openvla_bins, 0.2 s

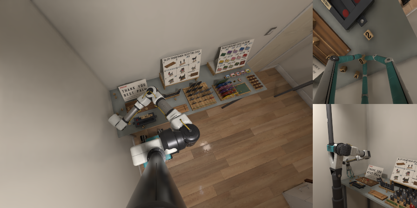R -352 172 1125, -7 15 99, -78 61 -15, 16, tips 0 -18 199, 4 3 197, -17 10 199. Base. Camera 1145, 0 -36 -93

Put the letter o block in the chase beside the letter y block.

127 131 134 132 128 127 1 128 128 128 127 127 128 128 129 128 128 128 128
